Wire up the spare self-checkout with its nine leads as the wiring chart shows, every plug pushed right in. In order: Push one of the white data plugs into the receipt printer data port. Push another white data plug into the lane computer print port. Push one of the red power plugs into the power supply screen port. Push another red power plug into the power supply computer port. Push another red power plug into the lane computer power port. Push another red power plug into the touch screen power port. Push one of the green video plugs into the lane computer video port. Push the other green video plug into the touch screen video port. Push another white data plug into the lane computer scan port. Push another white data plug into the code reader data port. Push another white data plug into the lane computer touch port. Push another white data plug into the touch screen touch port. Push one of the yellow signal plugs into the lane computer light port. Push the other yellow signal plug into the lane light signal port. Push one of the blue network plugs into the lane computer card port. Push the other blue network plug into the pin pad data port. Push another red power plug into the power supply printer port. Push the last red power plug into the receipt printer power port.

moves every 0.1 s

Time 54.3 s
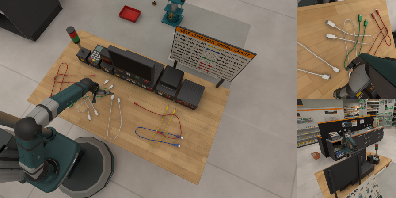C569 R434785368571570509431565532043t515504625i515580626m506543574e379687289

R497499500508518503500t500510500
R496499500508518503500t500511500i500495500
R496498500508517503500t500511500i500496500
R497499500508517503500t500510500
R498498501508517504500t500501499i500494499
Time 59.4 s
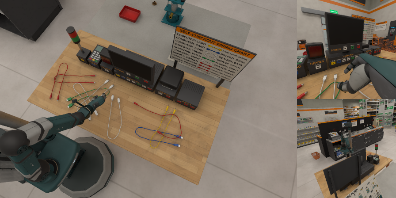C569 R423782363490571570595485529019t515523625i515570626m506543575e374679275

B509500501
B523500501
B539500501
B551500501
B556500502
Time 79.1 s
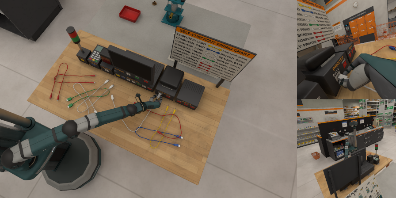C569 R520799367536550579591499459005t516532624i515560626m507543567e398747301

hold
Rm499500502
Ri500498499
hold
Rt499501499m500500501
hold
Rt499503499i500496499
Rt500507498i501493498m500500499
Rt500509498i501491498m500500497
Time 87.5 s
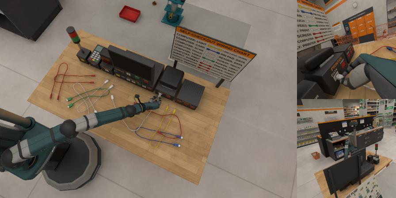C569 R518798365536550579591499459000t515536624i516558626m507542571e398743300

hold
hold
Ri499501500m500501501
Ri500501500m500501501
hold
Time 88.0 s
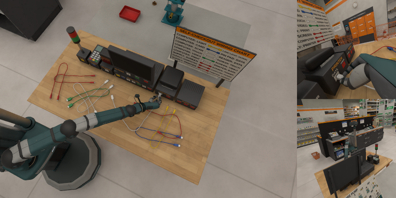C569 R519798366536550579591499459000t515536624i516559626m507543574e398743300

Ri500501500
Ri500501500
hold
Ri499500500
Rt500498501i499503501
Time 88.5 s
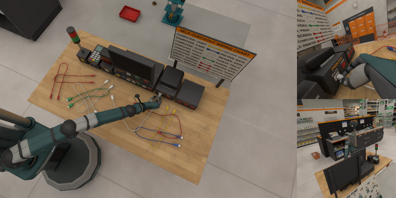C569 R519798366536550579591499459000t515536624i516558625m507544574e398744300

Rt500492500i498510500
Ri498512500
Ri498512500
R500500500500500500500i499507500
Ri500499500
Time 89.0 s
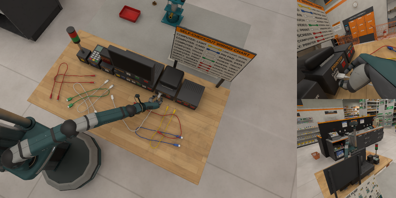C569 R519798366536550579591499459013t515528624i514570625m507544574e398744300

Ri501496500
hold
hold
hold
Ri500499500
R499496499
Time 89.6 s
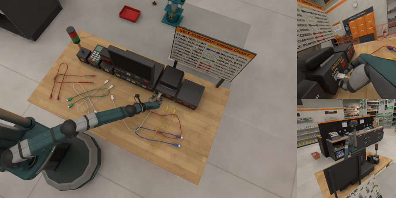C569 R519798366536550579591499459012t515528624i515566625m507544574e398744300

R498491497
R496487491500501500500
R493487485
R492489483500501500500
R492492484500501500500
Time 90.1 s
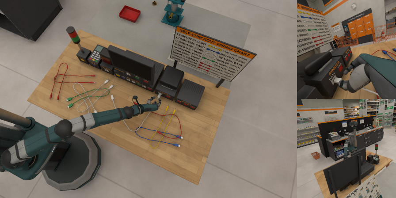C569 R516793360538550578590499457012t515528624i515566625m507544574e396733298

R494496490
R497499496
hold
hold
R501500501500500500500
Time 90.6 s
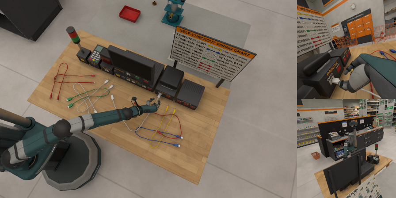C569 R515792358538550578590499457012t515528624i515566625m507544574e395730297

R503503505
R505507509500499500500
R506511511
R505512510500499500500
R503512506
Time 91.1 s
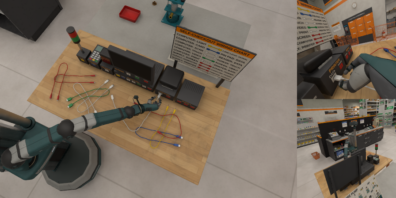C569 R517796363537550578591499458012t515528624i515566625m507544574e397737299

R502510502
R501506499
R500502499
hold
hold
Rt500504500i500495500
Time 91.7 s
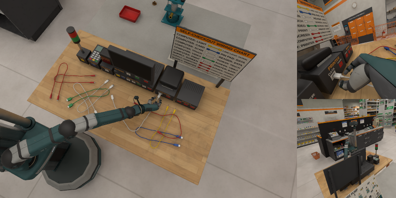C569 R517799363537550578591499458012t515528624i515566625m507544574e397740299

hold
Ri500495500
Rt500503500i500495500
Rt500503500
Rt500503500
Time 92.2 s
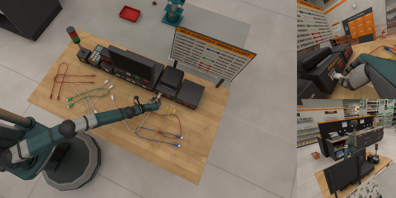C569 R517799363537550578591499458003t515533624i516559626m507544574e397740299

Rt500501500
Rt501508498i502489497m500500499
Rt502519493i504478491m500500497
Rt503527488i506471485
Rt499499501i499504501m500500501
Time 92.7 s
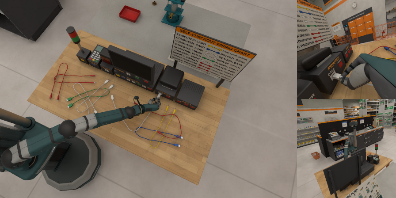C569 R517799362537550578591499458000t516538623i517553625m507544571e398740299

Rt499498502
R500500501t499497502i499505501
R500500502i499504500
R500500503t500499500i500501500
R501499503t500501500i500499500
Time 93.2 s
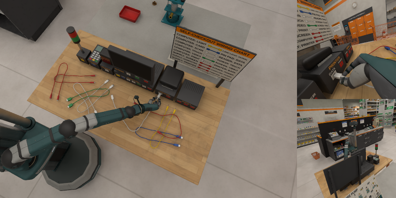C569 R517799363537550578591499458001t515535625i516559626m507544574e398741299

R501499503500500500500t500501499
R501499504
R501499505
R501499505500499500500
R501499507i500499500
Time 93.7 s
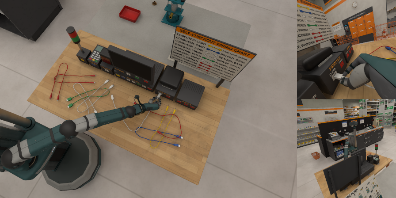C569 R518799364536550578591499459000t515536624i516558626m507544574e398742300

R501499508
R501500508
hold
Rt502501501i501496499
hold
Ri501495498
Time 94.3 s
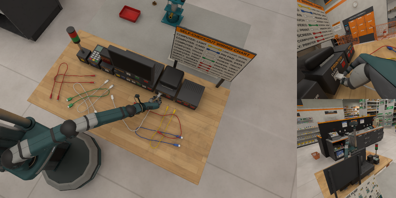C569 R518798365536550579591499459002t513535625i516561627m507544574e398743300

R501500502t503501500i501494498
Rt504502500
Rt504493499i500502498
R500500501t504492499i500504498
Ri500504498
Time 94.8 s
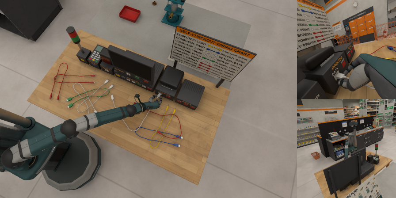C569 R519799366536550579591499459010t517529624i516563624m507544574e398744300

R499499499t500497500i500504499
Rt498500500i500503500
Ri500502501
R500497499
R498492497500500500500i499500501
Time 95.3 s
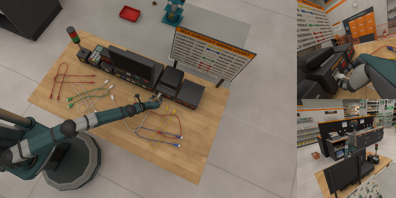C569 R518798366536550579591499459013t516527624i516566625m507544574e398743300

R496487492500501500500
R493487486
R492489483500502500500
R492492484
R494496489
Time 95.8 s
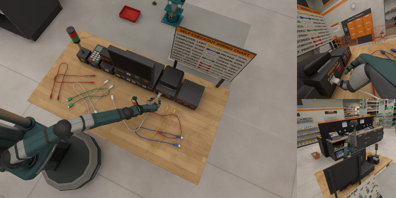C569 R515792358538550578590499457012t516528624i515566625m507544574e396731297

hold
R499500499
hold
R500499500500500500500
hold
R500500500
